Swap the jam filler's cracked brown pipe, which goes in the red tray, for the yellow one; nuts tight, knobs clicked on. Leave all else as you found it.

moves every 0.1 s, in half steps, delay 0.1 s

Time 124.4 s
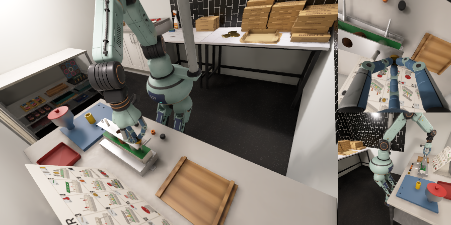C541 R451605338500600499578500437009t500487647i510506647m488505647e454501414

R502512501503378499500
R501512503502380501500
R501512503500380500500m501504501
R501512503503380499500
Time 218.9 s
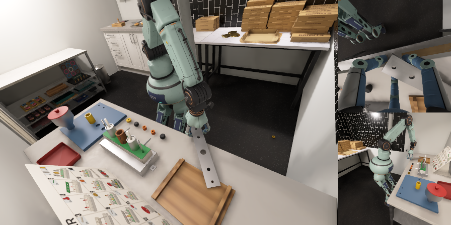C541 R508641370496598519512519403038t500473646i524513647m476514647e483512405

R450498490500476500500
R451496488500476500500
R452496484500478500500
R453498482500478500500i495499498
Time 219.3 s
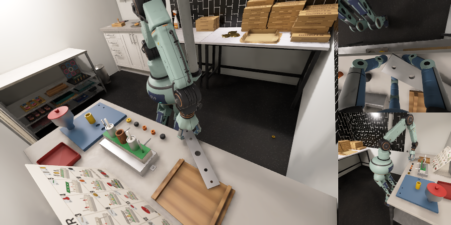C541 R496641367492598518531519407038t500473646i524513647m477513646e479512404

R454500480499478502500
R457498475499476502500
R460498473500476500500
R462498469500478500500
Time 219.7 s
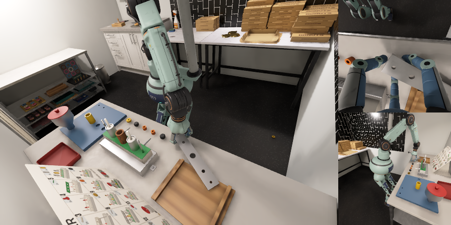C541 R486641363489598516546520413038t500473646i523513646m477513646e474512403

R466498467500480500500
R472498465498480499500i496500499m504500499
R476498465497482501500
R480498467499484502500
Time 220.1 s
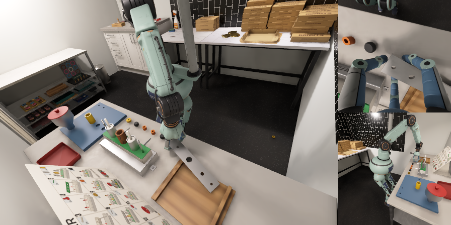C541 R478641356487598514560520422038t500473646i523513646m477513646e471514401

R483498469500486500500
R488498472500488500500m504501499
R491498476500488500500
R495498481498490499500
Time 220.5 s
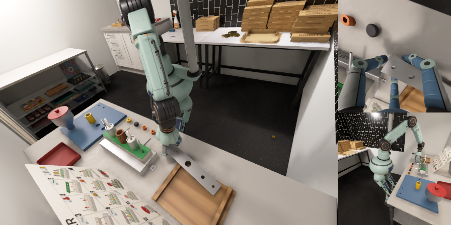C541 R474641349485598513568520429038t500473646i523513646m477513646e470517399

R496498484498494499500
R498498487
R500498493500498500500i496500499
R499498497
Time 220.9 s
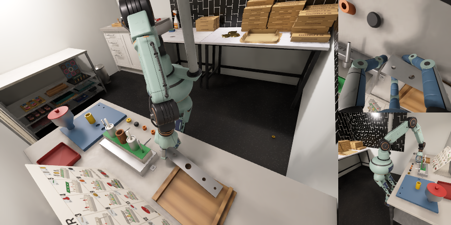C541 R473641345484598512571519433038t500473646i523513646m477513646e469519398

hold
R500498500
Rm503500499
Ri496499500m503500500
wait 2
Rm504499499
Ri496498498
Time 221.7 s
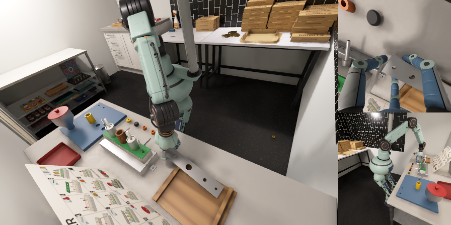C541 R473641345484598512572520433039t500473646i523515647m476515647e469519398

R500500500498500499500m505498498
R499504502
R499504502497500498500
R500506500
R500504500498500496500m505498498
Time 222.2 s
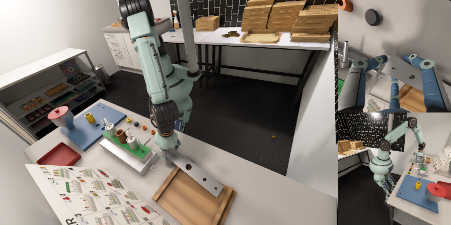C541 R473642345485598511572518433038t500473646i523514647m476514647e469519398

R500504500498500496500
R499504502i496498498m504498499
R499504502498500499500m504498499
R500504500497500498500
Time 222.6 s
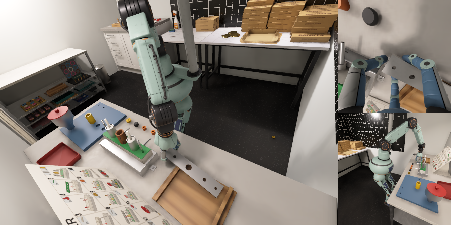C541 R473644345487599509572516433038t500473646i523513646m477514646e468519397

R500502500
Ri497499499
R500500500
Ri497500500
hold
Rm503500499
hold
Ri498500500
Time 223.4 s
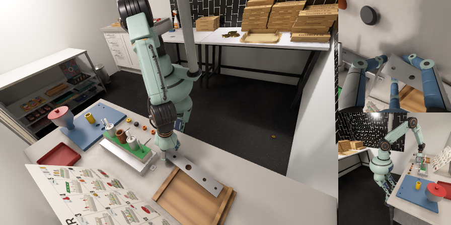C541 R473644345487599508572515432037t500473646i523513647m478513646e468519397

Rm502500500
Rt500495500i502503500m498503500
Rt500483500i514510499m485510500
Ri517511499m482511499
Rm485508500
Ri506502500m494502500
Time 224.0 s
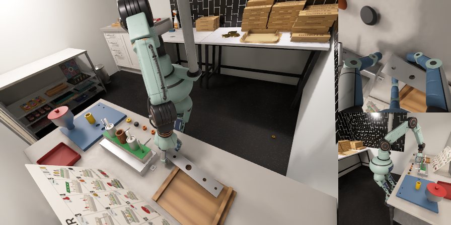C541 R473644345487599508572515432067t500458647i535522646m465522646e468519397

hold
Rm501499500
R500490500
R500478500
R500466500i499500500
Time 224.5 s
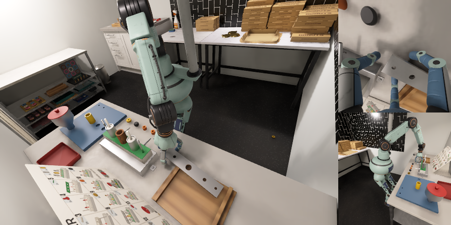C541 R473644345487599508572515432073t500456646i539522646m461522646e468519398

R500462500499500497500
R500454500496508495500
R499444502493516492500
R499436502493522489500
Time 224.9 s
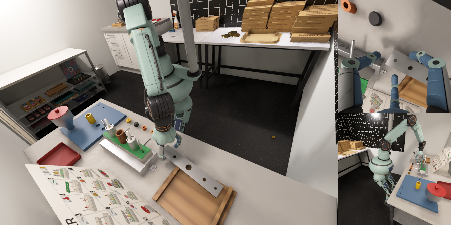C541 R473635345489599506571512430072t500456646i538522646m462522646e467513402

R497432501491526488500
R497444501492522491500
R500464500495514493500
R500482500
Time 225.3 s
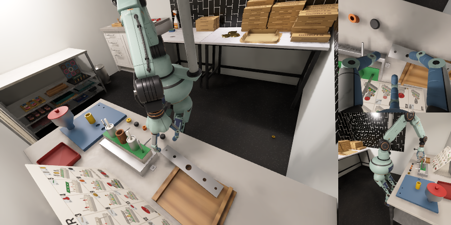C541 R473622345498600501559502419072t500456646i538522646m462522646e464504410

hold
R500500500500500500500
hold
R500500500
hold
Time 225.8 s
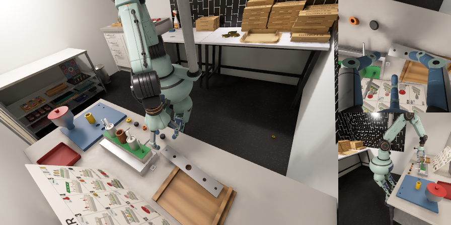C541 R473619345500600500557500418072t500456646i538522646m462522646e463503412

hold
R500486500
R500466500
R500442500
R498422499
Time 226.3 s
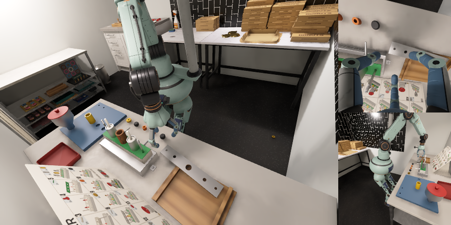C541 R473614345500600500557500418072t500456646i538522646m462522646e463501413

R496410500
R487408502
R461420508500504500500
R432438514500508500500t500506500i495497500m505497500
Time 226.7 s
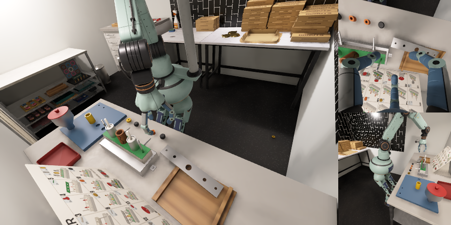C541 R471595346500600500556500417072t500456646i538522646m462522646e462495422

R412466521500510500500t500501500i498499500m502499500
R404486523502510501500t500507499i492495499m508495499
R401494524502512501500t500505500i496497500m504498500
R401494524500512500500m504498500
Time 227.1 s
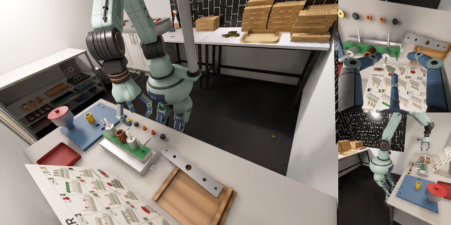C541 R451588350500600500550500413062t500461646i533520646m467519646e456491429

R401496524500510500500t500504501i497498501m503498501
R404500523502510501500t500503499i495497499m505497499
R426526517501508503500t500510497i487493496m513493496
R449554512501506503500t500503499i497498499m503498499
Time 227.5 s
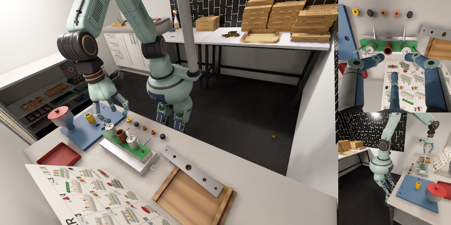C541 R430588355501600500543500410051t500466646i529516646m471517646e450490432

R475568507t500507499i492496498m508495498
R493572500t500496502i506503503m494503503
R500574500i505503502m495503502
R501570498
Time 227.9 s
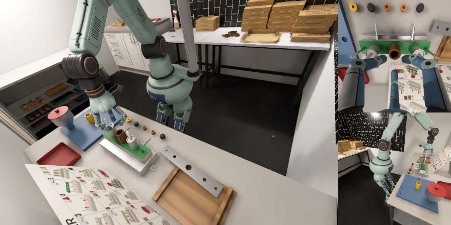C541 R426603356500600500541500409041t500470646i524514646m476514646e446494427

R502560501
R502548501
R500536500
R500524500
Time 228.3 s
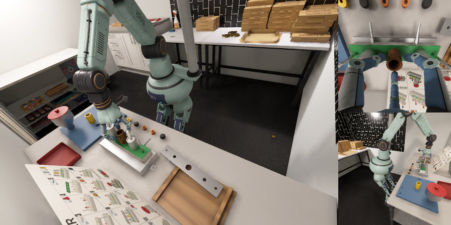C541 R426616356500600500541500409049t500467647i528516646m472516646e444498421

R500512500
hold
hold
Rt500505500i496498500m504498500
hold
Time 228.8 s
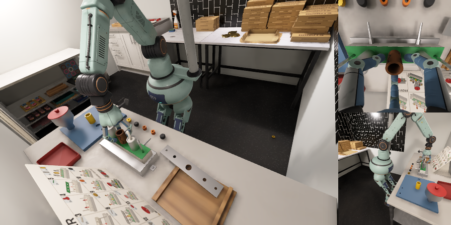C541 R426618356500600500541500409050t500467647i528516646m472516646e444499419

Rt500505500i496498500m504498500
Rt500505500i496498500m504498500
Rt500505500i496498500m504498500
Rt500505500i496497500m504498500
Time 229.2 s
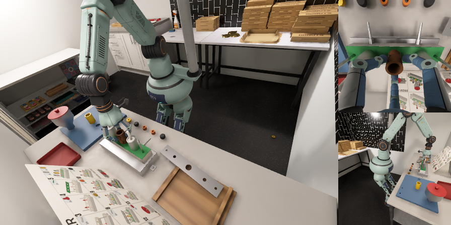C541 R426618356500600500541500409039t500473647i524514646m476514646e444499419

Rt500500499i496497500m500499500
Rt500504498i496497498m504497498
Rt500510496i489494495m512493495
Rt500512496i487493494m515492494
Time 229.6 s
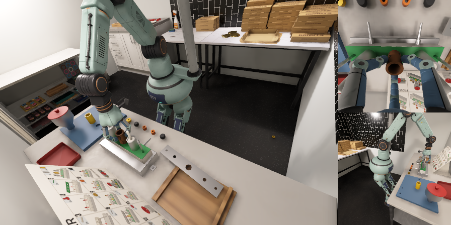C541 R426618356500600500541500409035t500475646i521512647m477513646e444499419

hold
Rm513492494
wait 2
R500488500
R500472500
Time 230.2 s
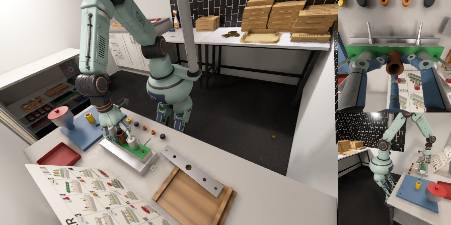C541 R426618356500600500541500409033t500477646i521512646m478513646e444499419

R500452500t500511496i487492494m514492494
R500436500m515491493
R500418500i486492493
R498402499t500513495i484491492m517490492
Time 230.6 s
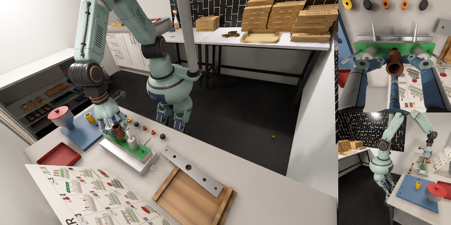C541 R426606356500600500541500409033t500477646i521512646m478513646e445496424

R489400503t500515494i482490491m519489491
R473410507
R440444516m519489490
R410480524
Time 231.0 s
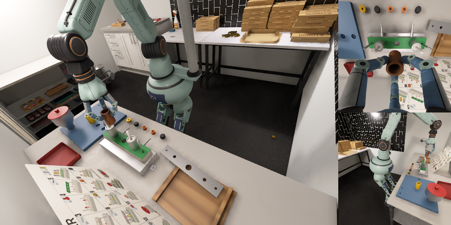C541 R421586357500600500541500409032t500477646i520512646m478513646e447490432

R396500528
R395502530500500500500
R397500531
R397500531
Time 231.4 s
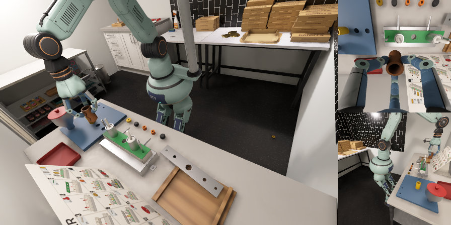C541 R399585363500600500541500409032t500477646i520512646m478513646e440491434

R400500530
R397502531
R395502530
R396504528
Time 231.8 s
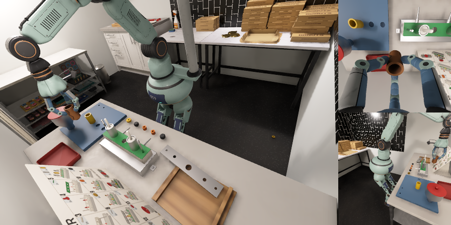C541 R377585370501600500541500409032t500477646i520512646m478513646e431495433

R397514515
R400528498
R415544474
R429560455
